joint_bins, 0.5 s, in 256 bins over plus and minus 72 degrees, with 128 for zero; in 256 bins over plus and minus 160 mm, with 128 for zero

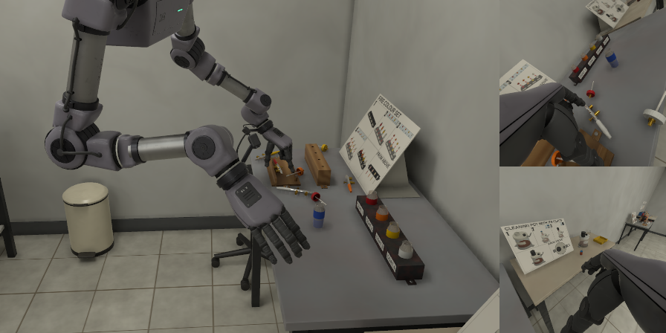R joints -23 2 123 -14 -58 63, 389 -301 317, 36 30 -88, 65 -76 0, 96, tips 15 -12 123, 26 105 124, 5 106 125, -16 106 122, -40 102 103. L joints -19 38 72 92 -27 -70, 294 502 92, 9 -1 -100, -95 31 -9, 64, tips 15 8 124, 25 -98 127, 5 -43 74, -11 -40 66, -27 -38 59. Torso joints 785. Base. Camera 463 -1105 826, -16 90 -42, 98 18 1

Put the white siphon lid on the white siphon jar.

128 128 128 128 128 128 255 128 128 128 128 128 128 128 128 128 128 128 128 128 128 128 126 125 126 134 128 149 98 128 114 128 127 140 128 128 128 128 128 128 128 128 128 128 128 128 128 128
